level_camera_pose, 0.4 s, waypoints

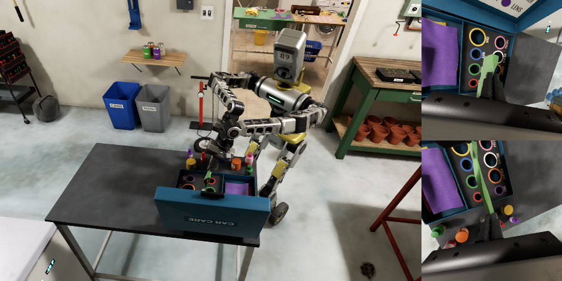R 56 812 919, -36 92 -15, -92 -34 17, 2. L 30 813 767, -37 92 -16, -92 -34 17, 2. Base. Camera 1040, 2 65 76, 100 -4 0
R514703480464592485408466517002 L507703442463592484408466517002 B500500500

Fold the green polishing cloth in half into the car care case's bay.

R514708469462589475408464512000 L509708431462589475408464512005
